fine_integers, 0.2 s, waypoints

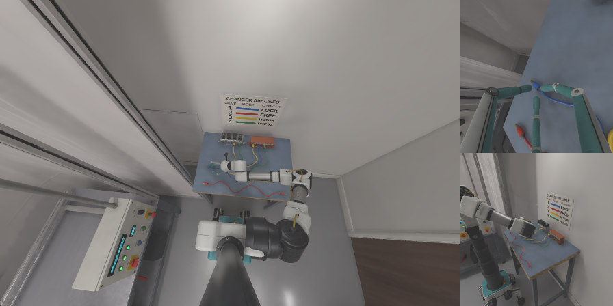R 460 185 40, 17 72 -67, -15 -65 -74, 22, tips 0 -18 200, 15 9 199, -15 9 199. Base. Camera 39 0 1150, 44 4 -89, 9 -100 0
45993,18487,4034,-22891,2676,-1234,2217,0,-1761,19954,1511,891,19934,-1500,863,19948,0,0,0

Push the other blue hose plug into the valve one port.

45903,18592,3701,-22949,2642,-1180,2194,0,-1765,19951,1488,837,19928,-1510,870,19946,0,-8,1
